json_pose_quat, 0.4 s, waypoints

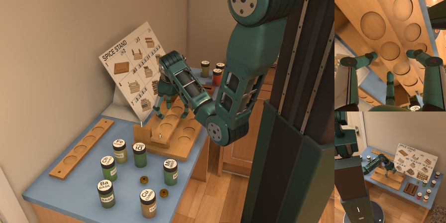R 146 -358 67, -1 0 -100, 21 98 0, 69, tips 0 -41 152, 44 25 152, -31 18 152. Base. Camera 429 467 680, -26 -78 -57, -94 33 -3
{"arm": {"position": [0.146, -0.358, 0.067], "rotation": [0.004, -0.105, -0.994, -0.001], "gripper": 0.069, "thumb": [0.000, -0.041, 0.152], "index": [0.044, 0.025, 0.152], "middle": [-0.031, 0.018, 0.152]}, "base": [0.000, 0.000, 0.000]}

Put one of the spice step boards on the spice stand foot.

{"arm": {"position": [0.146, -0.358, 0.084], "gripper": 0.089, "thumb": [0.000, -0.053, 0.152], "index": [0.046, 0.026, 0.152], "middle": [-0.046, 0.027, 0.152]}}
